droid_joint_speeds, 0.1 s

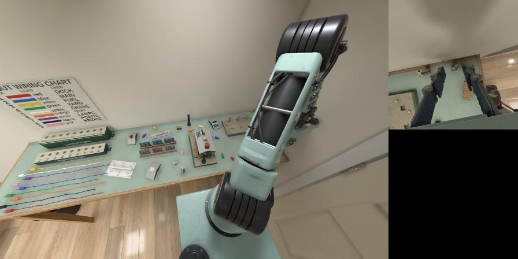R joints 35 41 -27 109 25 17 11, 296 -486 110, 2 -34 -94, -100 -6 -1, 40. Torso joints 411. Base. Head -11 52. Camera -6 120 740, 60 -12 -79, -20 -98 0

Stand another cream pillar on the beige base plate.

[0.00, 0.23, 0.03, -0.05, 0.12, -0.12, 0.15, 0.71, -0.001, 0.000, 0.000, 0.00, 0.00, 0.00]
